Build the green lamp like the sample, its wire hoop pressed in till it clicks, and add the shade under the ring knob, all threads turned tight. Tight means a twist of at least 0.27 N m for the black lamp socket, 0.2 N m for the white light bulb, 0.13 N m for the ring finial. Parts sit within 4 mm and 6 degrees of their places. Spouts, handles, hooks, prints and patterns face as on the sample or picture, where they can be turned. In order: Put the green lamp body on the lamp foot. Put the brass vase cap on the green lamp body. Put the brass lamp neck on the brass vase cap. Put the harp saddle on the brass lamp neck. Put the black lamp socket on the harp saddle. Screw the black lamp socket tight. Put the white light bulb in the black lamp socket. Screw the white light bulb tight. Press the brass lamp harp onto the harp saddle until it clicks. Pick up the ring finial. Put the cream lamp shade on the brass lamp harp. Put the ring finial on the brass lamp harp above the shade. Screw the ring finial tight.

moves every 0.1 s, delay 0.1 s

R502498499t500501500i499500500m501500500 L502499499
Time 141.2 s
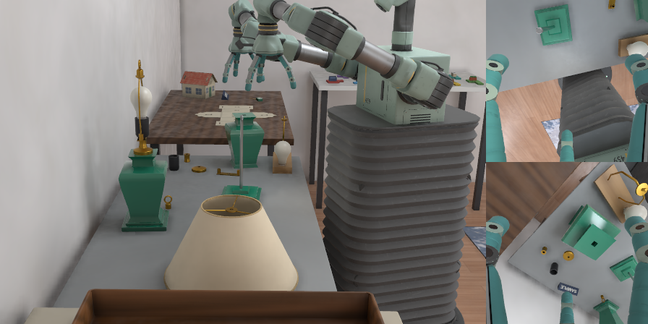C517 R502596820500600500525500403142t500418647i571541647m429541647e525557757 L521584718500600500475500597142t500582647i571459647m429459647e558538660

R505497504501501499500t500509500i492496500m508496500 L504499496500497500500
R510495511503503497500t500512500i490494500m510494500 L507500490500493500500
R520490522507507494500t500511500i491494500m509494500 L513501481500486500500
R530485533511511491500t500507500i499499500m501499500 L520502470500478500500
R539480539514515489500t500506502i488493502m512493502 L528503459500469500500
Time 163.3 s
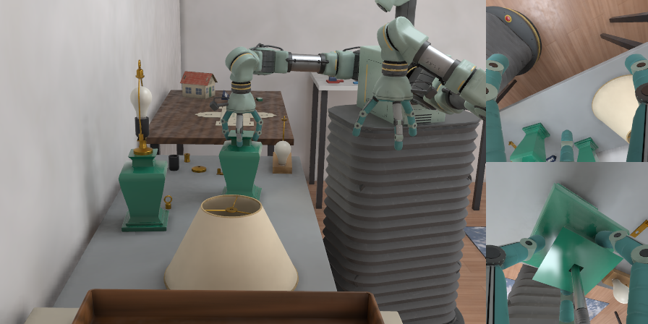C517 R501625709501600505511495599080t500457646i544525646m456525646e519574774 L591596610500600500503500400142t500582647i571459647m429459647e648571589

Ri504502500m496503500
Rt500496500
hold
Ri499500500
hold
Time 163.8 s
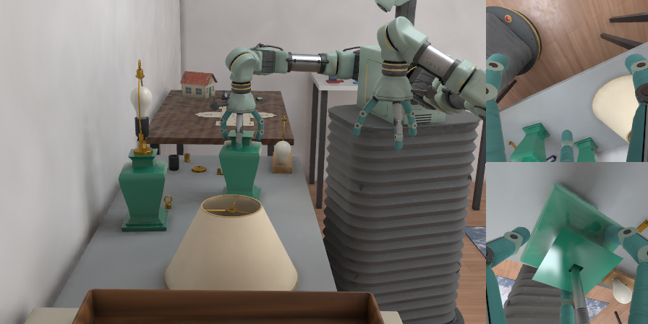C517 R501625709501600505511495599101t500442646i551529646m449529646e519574774 L591596611500600500503500400142t500582647i571459647m429459647e648571589

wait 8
R501492502
R501485502
R501474501
R501469501
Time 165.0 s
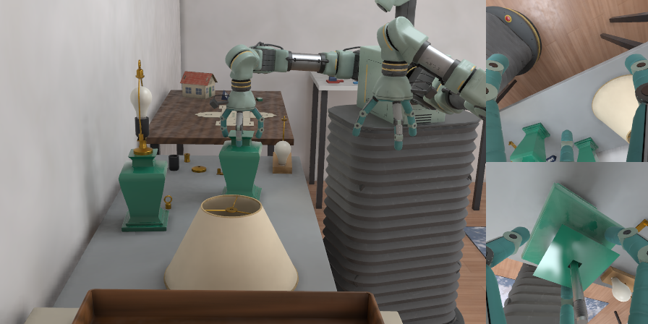C517 R501623709501600505511495599101t500442646i551529646m449529646e519573774 L591596611500600500503500400142t500582647i571459647m429459647e648571589

R501470501
R501476501
R501485502
hold
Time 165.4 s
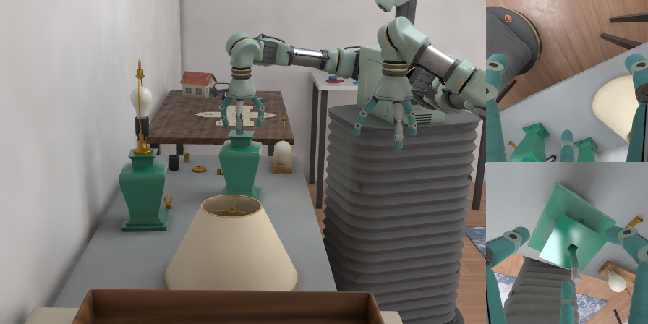C517 R502614709501600505511495599101t500442646i551529646m449529646e520566773 L591596610500600500503500400142t500582647i571459647m429459647e648571589

hold
hold
B500500501
B503500510
B507501527
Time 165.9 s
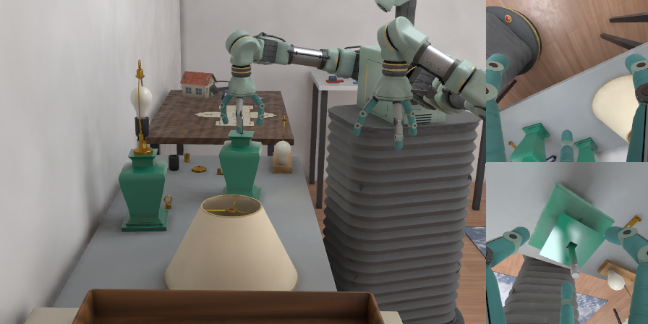C517 R501613709501600505511495599101t500442646i551529646m449529646e520565773 L591596610500600500503500400142t500582647i571459647m429459647e648571589

R501499500 B512503546
B515504559
B517504564
B516503561
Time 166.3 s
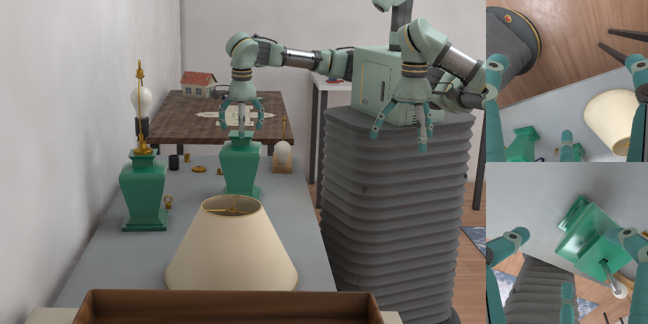C517 R502613689500600505497495600101t500442646i551529646m449529646e513565758 L603596604500600500516500401142t500582647i571459647m429459647e660571590

B513502549
B508501531
hold
hold
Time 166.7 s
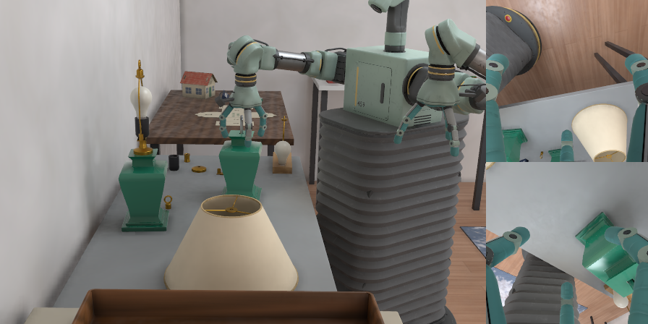C517 R504613671499600506485494599101t500442646i551529646m449529646e506565739 L615596599500600500528500404142t500582647i571459647m429459647e676571593

hold
hold
hold
hold
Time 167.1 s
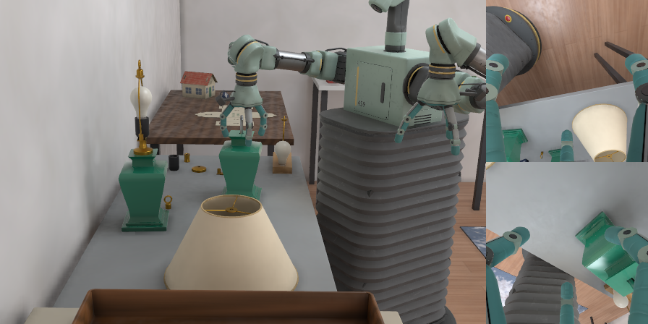C517 R504613672499600505486495599101t500442646i551529646m449529646e506565739 L615596599500600500528500404142t500582647i571459647m429459647e676571593

hold
hold
R498495508t500502500i498498500m503498500
R496491515t500511500i490494500m510494500
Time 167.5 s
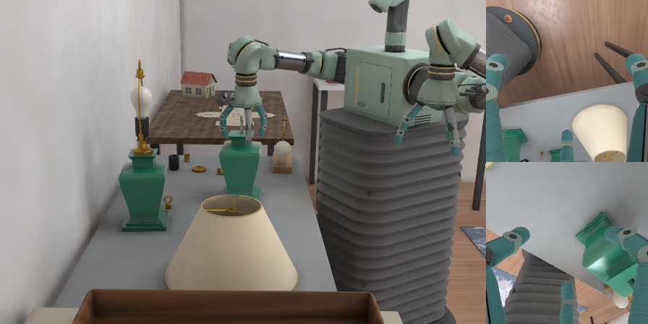C517 R504613672499600505486495599101t500442646i550529646m449529646e506565739 L615596599500600500528500404142t500582647i571459647m429459647e676571593

R491485528499501500500t500511500i489494500m511494500
R487479539499502500500t500509500i489494500m510494500
R482473550499503500500i496498500m504497500
R480469556t500504500i497498500m503498500
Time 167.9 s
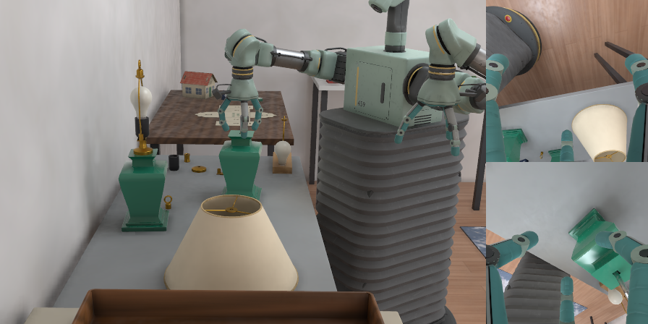C517 R501609680499600504487495599076t500453646i539523646m460523646e504563746 L615596599500600500528500404142t500582647i571459647m429459647e676571593

R479469560500503500500i495497500m505497500
R478471561t500513498i483490496m517491496
R478484562499503499500t500505499i494497499m506497499e497495555
R478501561499503499500t500498501i504502501m496502501e497507556
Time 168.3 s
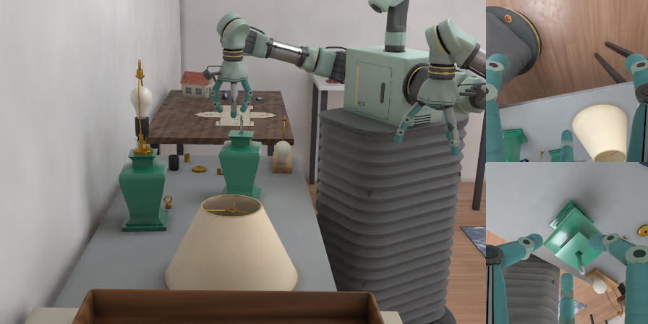C517 R494599700499600504490496599056t500462646i530517645m470517645e502556764 L615596599500600500528500404142t500582647i571459647m429459647e676571593

R479522559m491505502e496522554
R480535556500503500500t500496501
R481542554500502500500
R482544552499502500500
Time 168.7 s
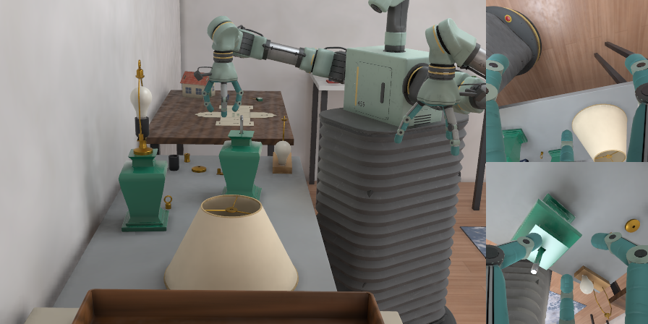C517 R487606719500600503493497600069t500457647i537521647m463521647e501560782 L615596599500600500528500404142t500582647i571459647m429459647e676571593

R482545552499502500500
R482545552499503500500
R482545552
R482545552500502500500
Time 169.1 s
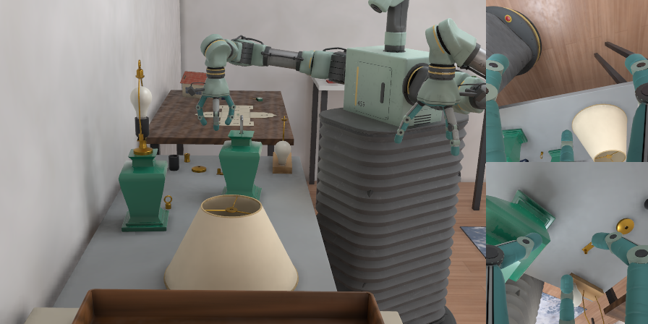C517 R480621735500600502496498600070t500457647i537521647m463521646e503570799 L615596599500600500528500404142t500582647i571459647m429459647e676571593

R481545552500502501500
R481545552499503501500
R481544552
R482544552499503500500
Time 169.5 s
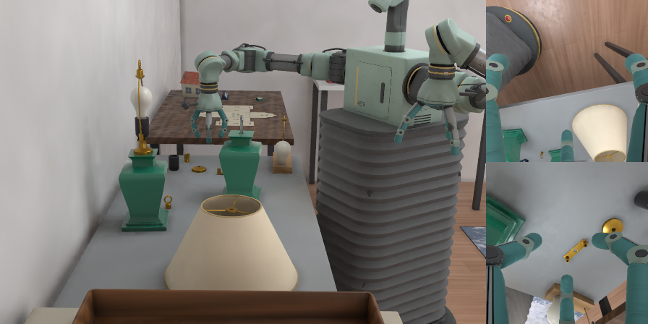C517 R474636752500600501498499600070t500457647i537521647m463521646e507578812 L615596599500600500528500404142t500582647i571459647m429459647e676571593

R482544552
R482544551499502500500
R483541547499502500500
R485536542
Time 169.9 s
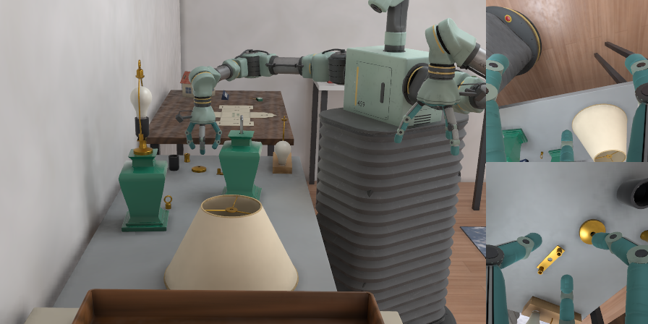C517 R468651769501600500501500600070t500457647i537521647m463521646e513585822 L615596599500600500528500404142t500582647i571459647m429459647e676571593

R489527532500502501500
R493518523
R496509512
R499503506
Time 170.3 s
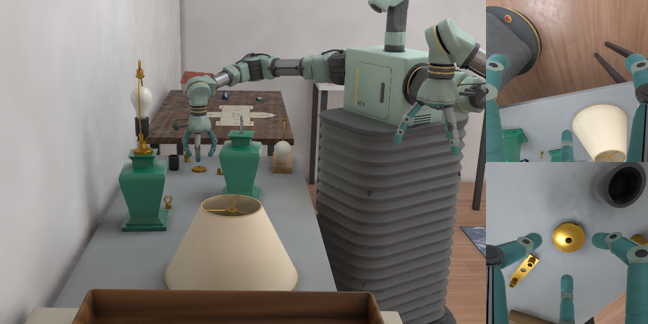C517 R464661780500600500503500600070t500457647i537521647m463521646e516588826 L615596599500600500528500404142t500582647i571459647m429459647e676571593

R500500502
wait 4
R501499499
hold
hold
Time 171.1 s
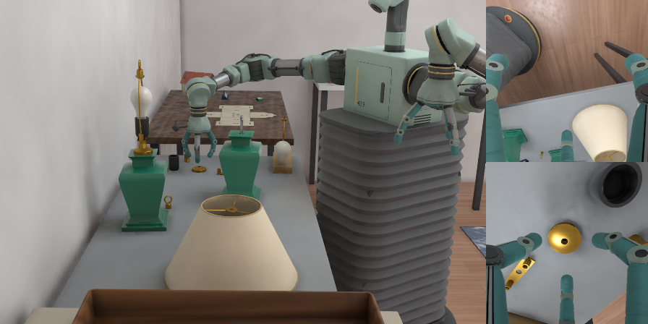C517 R464661781500600500503500600070t500457647i537521647m463521646e516588826 L615596599500600500528500404142t500582647i571459647m429459647e676571593

hold
R501499500
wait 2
R501505499t500503499i496498499m503498499
R501512498t500506499i492496498m508496499
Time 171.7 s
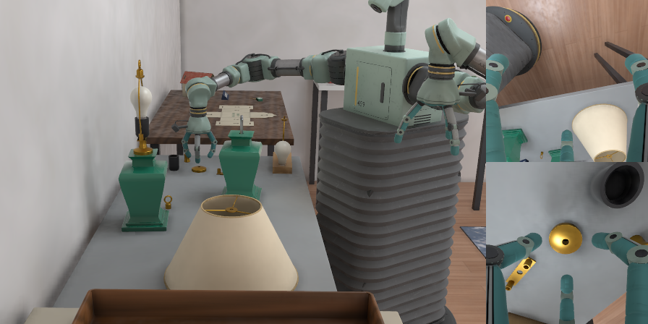C517 R464661780500600500503500600070t500457647i537521647m463521646e516589826 L615596599500600500528500404142t500582647i571459647m429459647e676571593

R501520498t500501500i499500500m501500500
R501524499
R501522499i504502501
R501517500
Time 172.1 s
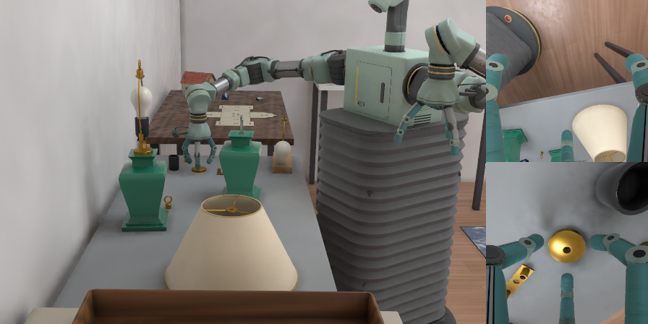C517 R464668780500600500503500600065t500459646i534520647m465520646e516591825 L615596599500600500528500404142t500582647i571459647m429459647e676571593

R501509500499500500500
R501504501
hold
Rt500504500i497498500m503498500
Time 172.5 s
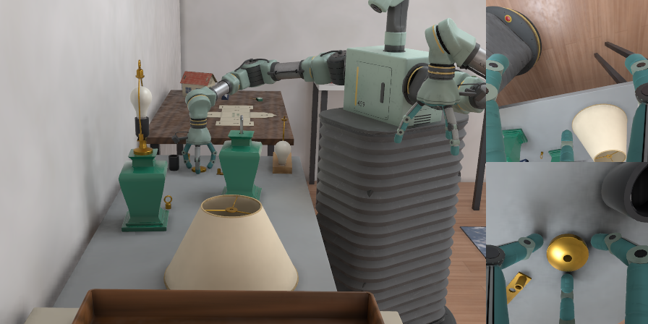C517 R464672779500600500503500600066t500459647i536521647m465521646e515593824 L615596599500600500528500404142t500582647i571459647m429459647e676571593

Rt500505500i496497500m504497500
Rt500505500
Rt500505500i496497500m504498500
Rt500505500i496497500m504498500
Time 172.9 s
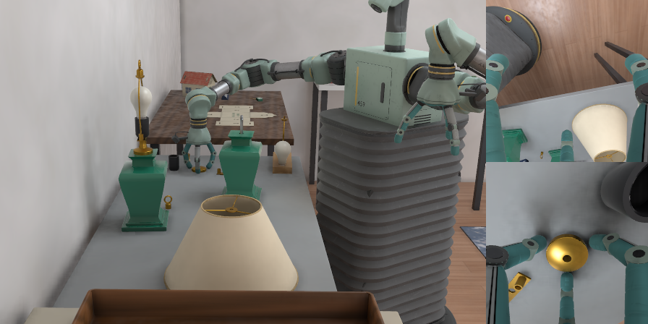C517 R464672780500600500503500600059t500464647i533519647m468519646e516593824 L615596599500600500528500404142t500582647i571459647m429459647e676571593

Rt500505500i496497500m504498500
Rt500505500i496498500m504498500
Rt500505500i496498500m504498500
Rt500501500i499500500m500499500
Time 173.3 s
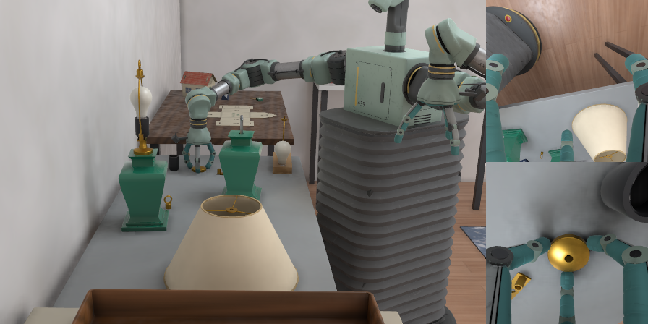C517 R464671780500600500503500600051t500469647i531518647m471517647e516593824 L615596599500600500528500404142t500582647i571459647m429459647e676571593

Rt500506498i492495498m507495498
Rt500511496i484491495m515491495
Rt500516494i479488492m520488492
hold
Ri481489492
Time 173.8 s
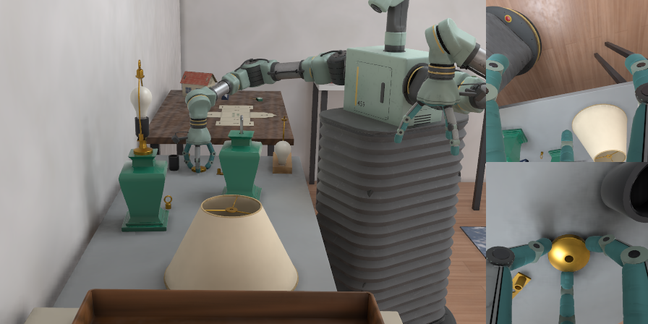C517 R464672780500600500503500600048t500471646i529517646m472516646e516593824 L615596599500600500528500404142t500582647i571459647m429459647e676571593

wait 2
R501492499
R503483497
R507470489
R513459479
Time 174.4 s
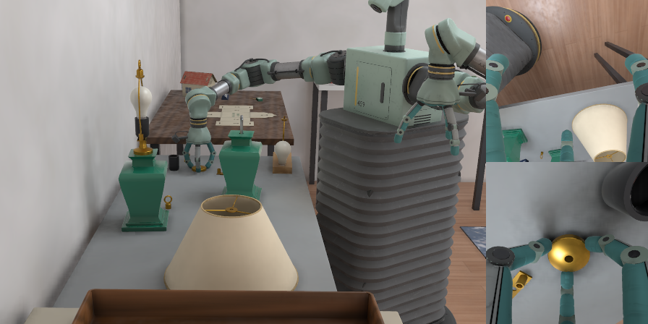C517 R464670779500600500503500600047t500471646i529516646m472516646e516592824 L615596599500600500528500404142t500582647i571459647m429459647e676571593

R519452468
R523448461
R525447457
R526446456
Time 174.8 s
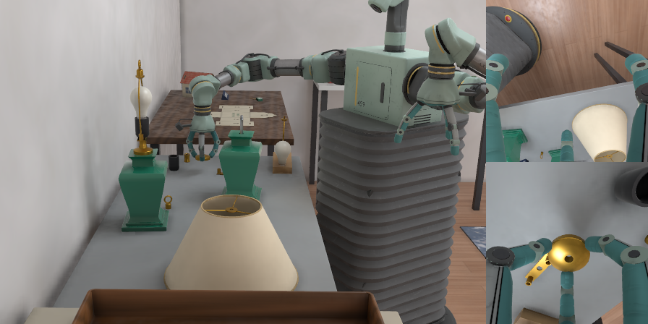C517 R469656770500600499503501600047t500471646i529516646m472516646e515587824 L615596599500600500528500404142t500582647i571459647m429459647e676571593

R526446455
R526446455
R526446456
R526446456
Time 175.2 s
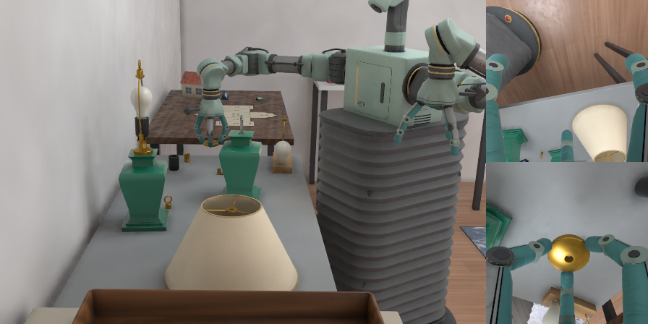C517 R477639756500600499503501600047t500471646i529516646m472516646e511581818 L615596599500600500528500404142t500582647i571459647m429459647e676571593

R526446456
R526446456
R526446456
R527446456
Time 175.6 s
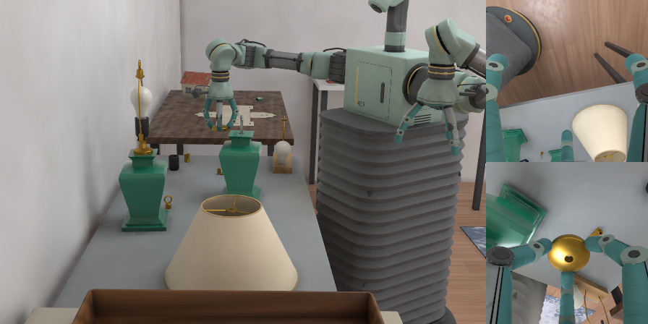C517 R485621741500600500503500600047t500471646i529516646m472516646e506573808 L615596599500600500528500404142t500582647i571459647m429459647e676571593

R527447456
R527450456
R527464455
R526480456
